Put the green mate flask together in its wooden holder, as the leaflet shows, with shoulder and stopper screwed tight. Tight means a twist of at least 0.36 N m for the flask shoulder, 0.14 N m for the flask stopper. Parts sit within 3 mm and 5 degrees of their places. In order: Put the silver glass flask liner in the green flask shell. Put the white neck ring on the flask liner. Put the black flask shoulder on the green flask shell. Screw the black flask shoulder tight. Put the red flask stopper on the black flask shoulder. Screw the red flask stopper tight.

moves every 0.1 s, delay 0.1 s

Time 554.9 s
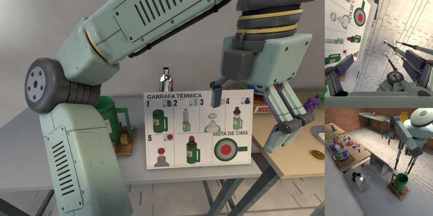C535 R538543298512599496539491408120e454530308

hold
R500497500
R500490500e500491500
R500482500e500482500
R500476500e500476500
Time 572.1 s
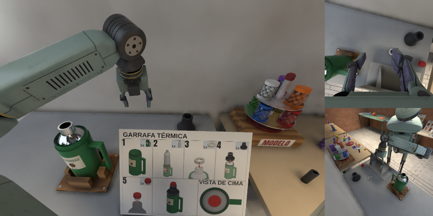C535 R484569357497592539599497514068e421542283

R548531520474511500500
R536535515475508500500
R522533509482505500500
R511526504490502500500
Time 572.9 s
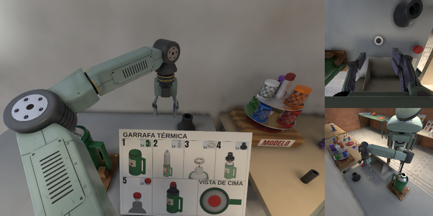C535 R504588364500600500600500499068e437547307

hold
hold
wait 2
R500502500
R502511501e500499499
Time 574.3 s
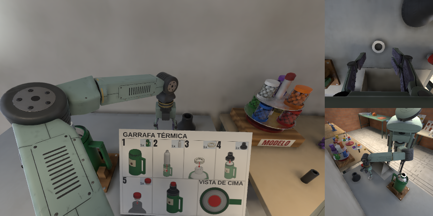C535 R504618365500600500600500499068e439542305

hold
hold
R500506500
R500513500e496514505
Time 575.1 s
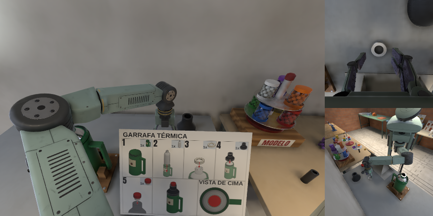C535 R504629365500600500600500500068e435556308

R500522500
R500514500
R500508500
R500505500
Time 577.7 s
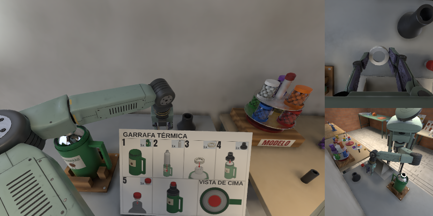C535 R500604364502592539600497502051e422551291

R472442487503493500500e487496477
R465447484500491500500e490490474
R460452481498490500500e490485467
R455458478498488500500e490487464
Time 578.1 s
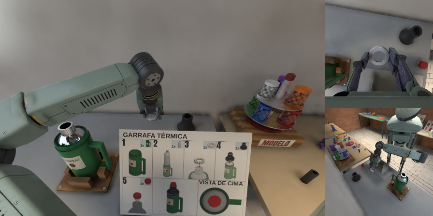C535 R486582357498591542599496513050e417548280

R449463475498486501500e489490460
R445470473498484500500e489494459
R443476472496483499500
R442482471488483497500
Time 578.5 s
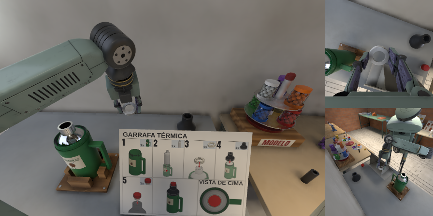C535 R465569347490592539594496534050e412545263

R441487469478482493500e501487475
R447492471475484490500
R453495475478485490500
R464498481485489493500
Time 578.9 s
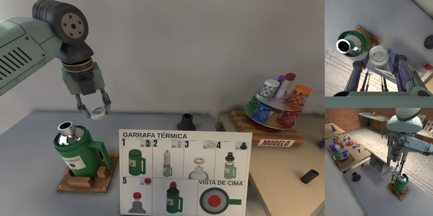C535 R444564335496600509584498554050e412542255

R475500487491492496500
R485500492496495498500
R491500496
R495500498499499500500
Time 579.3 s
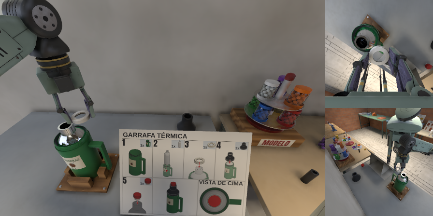C535 R436564331500600501579500561050e412542253

hold
hold
hold
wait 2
R493501499500498500500
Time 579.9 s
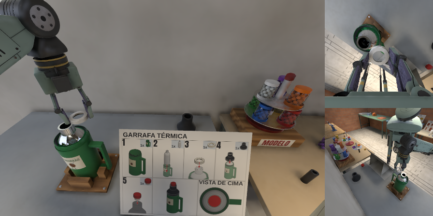C535 R436564331500600500579500561050e412542253

R484502498500496500500
R473505496500493500500
R468507496500492500500
R475511497500494500500
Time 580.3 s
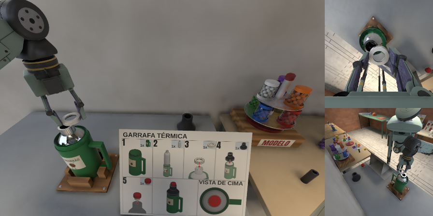C535 R426566330500600500574500568050e411544250

R486513498e499502490
R496513500e502495491
R500510500e502494492
R501508500e500499495
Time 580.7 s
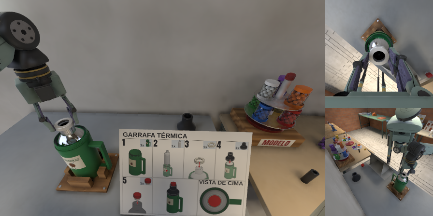C535 R423571329500600500572500569050e411543246

R500506500
hold
hold
R500502500
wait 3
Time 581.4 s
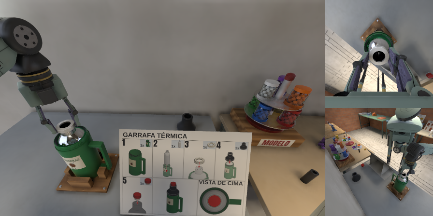C535 R423572329500600500572500569051e410543246

R500500500
hold
hold
hold
R500500500500500500524
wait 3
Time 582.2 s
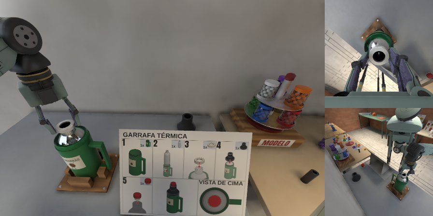C535 R423572329500600500572500569063e411543246

hold
hold
R500498500
R500492500
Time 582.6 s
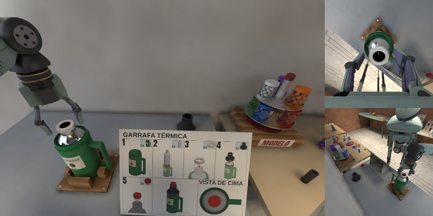C535 R423572329500600500572500569075e411543246

R505487504502501501500
R519487513506503504500
R535490522512505508500
R548493531521507512500
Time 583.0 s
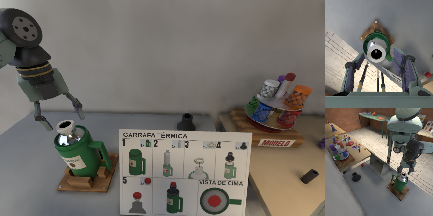C535 R428567333496600506574499567075e412540248

R554496535525507513500e500501509
R557498536521507508500e497510526
R557499536514507501500e501508539
R559501536508506497500e505510552
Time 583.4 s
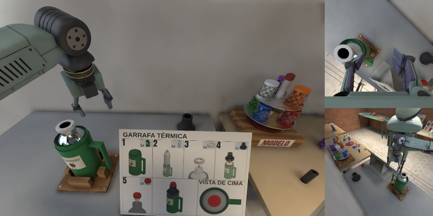C535 R450566347485592535581491558075e413541257

R558501535504505495500e511506554
R559502535503505494500e517501552
R559502536503504494500e520506556
R558502534502503494500e523508555
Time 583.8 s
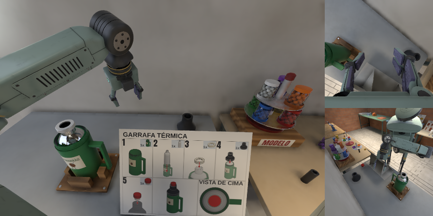C535 R474566361493591541584483552075e419542279

R559503535502502494500e528504551
R557503535502501494500e531502545
R559503535502501494500e535511550
R558504536500501495500e540511549
